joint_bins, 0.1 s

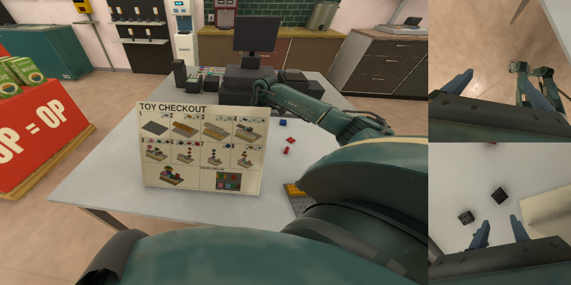R joints 44 63 -40 92 -108 98 -33, 453 -422 76, -1 1 -100, -78 63 2, 44. L joints 105 99 -79 131 106 -111 34, 261 400 247, 0 0 -100, 0 -100 0, 110. Torso joints 351. Base. Head -29 45. Camera 101 -39 502, 62 -34 -70, -48 -88 0

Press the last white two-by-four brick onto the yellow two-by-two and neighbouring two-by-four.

132 122 126 122 124 128 131 103 128 128 128 128 128 128 128 255 128 128 128 128 128 128
